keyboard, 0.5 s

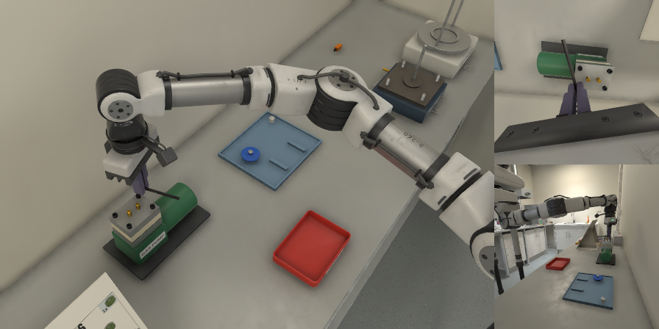R -186 696 553, 1 100 0, -33 0 -94, 4. Base. Camera 866, 2 75 66, 100 -3 0

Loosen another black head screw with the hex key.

> r10 w2 q10 x4
